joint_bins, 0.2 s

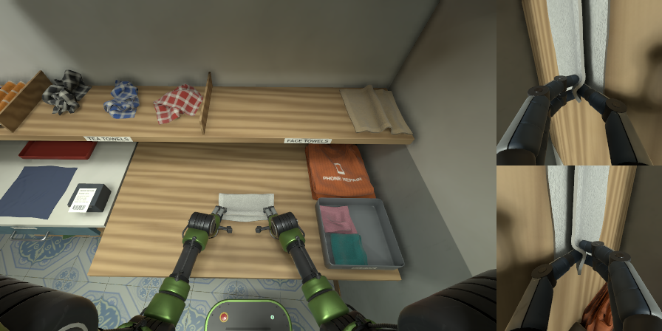R joints -18 -7 84 -1 -66 3, 513 -88 33, 76 20 -62, 60 16 78, 0, tips 0 -2 145, 12 8 147, -12 9 147. L joints -12 -7 85 1 -66 -6, 516 116 33, 75 -24 -62, -59 19 -78, 0, tips 0 2 145, 12 -9 147, -12 -7 146. Torso joints 772. Base. Head 0 54. Camera 105 0 968, 58 0 -81, 0 -100 0

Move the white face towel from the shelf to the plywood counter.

127 127 129 128 129 129 0 128 128 128 128 128 128 128 128 128 128 127 129 128 129 128 0 128 128 128 128 128 128 128 128 128 128 128 128 128 128 128
